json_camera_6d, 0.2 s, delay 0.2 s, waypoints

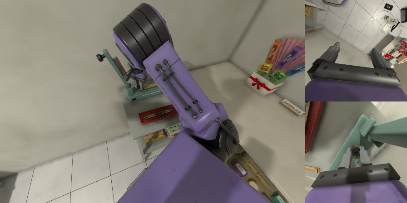R -83 -95 700, 0 62 79, -91 -32 25, 25. L -573 227 179, 0 61 79, -71 56 -43, 94. Head -45 52. Camera 582, 0 -61 -79
{"right": {"position": [-0.083, -0.095, 0.700], "rotation": [-0.405, 0.719, -0.565, -0.914, -0.321, 0.247], "gripper": 0.025}, "left": {"position": [-0.573, 0.227, 0.179], "rotation": [0.707, 0.558, -0.434, -0.707, 0.558, -0.434], "gripper": 0.094}, "head": [-0.786, 0.909]}

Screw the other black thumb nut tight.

{"right": {"position": [-0.082, -0.095, 0.699], "rotation": [0.207, 0.769, -0.604, -0.978, 0.162, -0.129], "gripper": 0.031}, "left": {"position": [-0.573, 0.227, 0.179], "rotation": [0.707, 0.558, -0.435, -0.708, 0.558, -0.434], "gripper": 0.094}, "head": [-0.784, 0.909]}
